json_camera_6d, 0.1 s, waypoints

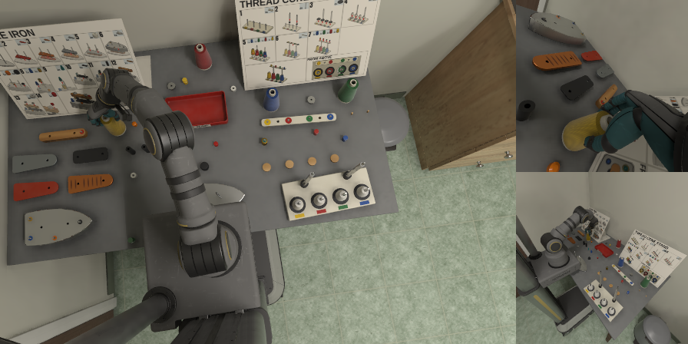R -467 -161 1068, 0 20 98, -97 25 -5, 37, tips 13 14 105, 18 64 105, 3 64 106. Base. Camera 1095, 0 -20 -98
{"arm": {"position": [-0.467, -0.161, 1.068], "rotation": [0.250, 0.949, -0.191, -0.968, 0.245, -0.046], "gripper": 0.037, "thumb": [0.013, 0.014, 0.105], "index": [0.018, 0.064, 0.105], "middle": [0.003, 0.064, 0.106]}, "base": [0.000, 0.000, 0.000]}

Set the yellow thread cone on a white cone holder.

{"arm": {"position": [-0.447, -0.170, 1.004], "rotation": [0.131, 0.972, -0.195, -0.991, 0.129, -0.022], "gripper": 0.022, "thumb": [0.013, 0.026, 0.103], "index": [0.018, 0.058, 0.104], "middle": [0.003, 0.057, 0.104]}, "base": [0.001, -0.001, 0.000]}
